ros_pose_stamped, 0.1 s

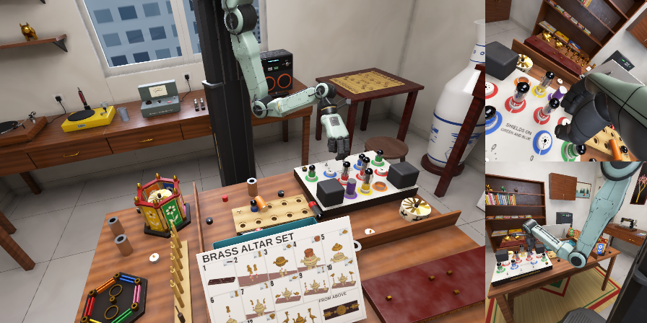R 603 92 186, 4 0 -100, 86 -50 4, 38, tips 19 28 149, 31 85 150, 8 85 150, -13 48 80. Base. Camera 1174 -711 818, -71 42 -56, 56 82 -10
pose: {position: {x: 0.6028, y: 0.0919, z: 0.1862}, orientation: {x: 0.867, y: 0.497, z: 0.019, w: 0.011}}
gripper: {position: 0.0380}
thumb: {thumb_x: 0.0190, thumb_y: 0.0277, thumb_z: 0.1486}
index: {index_x: 0.0309, index_y: 0.0851, index_z: 0.1497}
middle: {middle_x: 0.0077, middle_y: 0.0846, middle_z: 0.1497}
ring: {ring_x: -0.0133, ring_y: 0.0481, ring_z: 0.0796}
base: {forward: 0.0000, left: 0.0000, turn_left: 0.000}

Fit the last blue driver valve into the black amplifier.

pose: {position: {x: 0.5888, y: 0.0411, z: 0.1770}, orientation: {x: 0.866, y: 0.500, z: 0.015, w: 0.012}}
gripper: {position: 0.0378}
thumb: {thumb_x: 0.0189, thumb_y: 0.0276, thumb_z: 0.1487}
index: {index_x: 0.0307, index_y: 0.0855, index_z: 0.1500}
middle: {middle_x: 0.0077, middle_y: 0.0852, middle_z: 0.1497}
ring: {ring_x: -0.0133, ring_y: 0.0481, ring_z: 0.0798}
base: {forward: 0.0001, left: 0.0000, turn_left: 0.000}
